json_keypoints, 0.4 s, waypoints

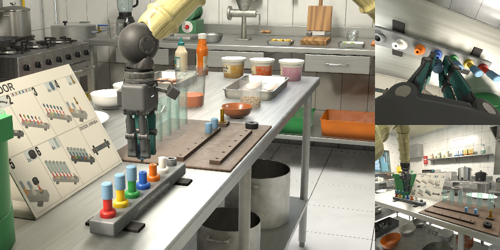R 815 -6 1007, -1 0 -100, 40 92 0, 18. Base. Camera 803 1324 1388, -6 -97 -24, -100 7 -1
{"arm": {"points": [815.8, -5.7, 1127.4, 807.4, -22.9, 1007.4, 822.4, 11.9, 1007.4]}, "base": [0.0, 0.0, 0.000]}

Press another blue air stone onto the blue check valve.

{"arm": {"points": [815.8, -6.3, 1095.7, 810.7, -15.9, 975.7, 819.1, 3.5, 975.7]}, "base": [0.1, 0.0, 0.000]}
